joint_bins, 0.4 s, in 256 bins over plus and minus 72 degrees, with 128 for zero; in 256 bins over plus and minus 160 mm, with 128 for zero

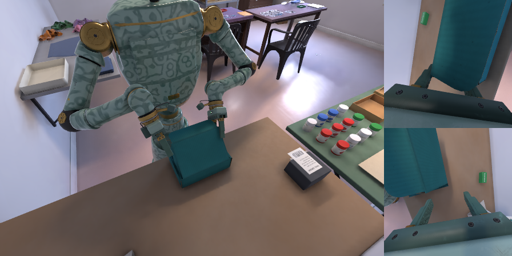R joints 39 39 -49 130 69 -111 6, 439 -142 201, 50 18 -85, 86 0 50, 74. L joints 28 41 -65 128 21 -81 4, 413 106 125, 70 -25 -67, -69 0 -73, 62. Torso joints 379. Base. Camera 837 -213 723, -63 28 -72, 43 90 -2

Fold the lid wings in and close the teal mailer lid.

156 107 109 107 174 97 166 172 128 128 128 128 128 128 128 124 128 128 128 128
